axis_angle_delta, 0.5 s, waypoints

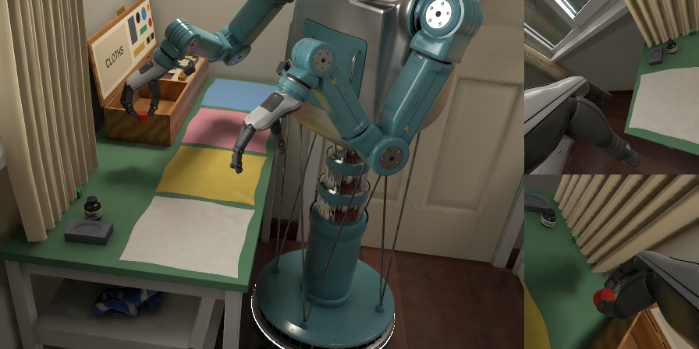R 449 -331 871, -2 -6 -100, 94 -35 0, 24, tips 15 27 124, 21 65 125, 4 67 126. L 431 116 949, 0 0 -100, -100 0 0, 96, tips 15 12 123, 21 -106 124, 4 -106 125. Base. Camera 1072 846 1493, -57 -64 -52, -77 63 7

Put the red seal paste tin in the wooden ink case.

right position: -6.3 -7.7 0.3; rotation: 0.00 0.06 -1.00 6.4; gripper: 0.9; thumb: 0.0 1.3 -0.3; index: -0.1 -0.5 -0.1; middle: 0.0 -0.7 -0.2
left position: 0.0 0.0 0.0; rotation: 0.96 -0.18 0.23 0.1
base: 0.0 0.0 0.0
